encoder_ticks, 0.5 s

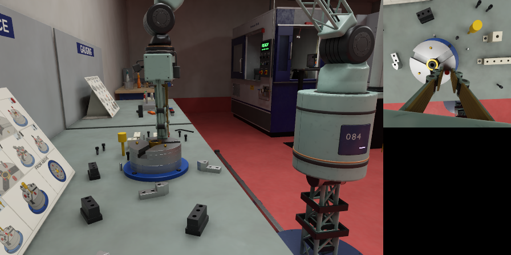R joints 81 42 109 1 29 19, 146 -723 112, 0 0 -100, -98 19 0, 26. Torso joints 219. Camera 977 -755 307, -96 15 -22, 15 99 -1
2970,2524,3293,2054,2376,2267,26,219

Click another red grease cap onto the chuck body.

2974,2512,3291,2053,2391,2275,33,219
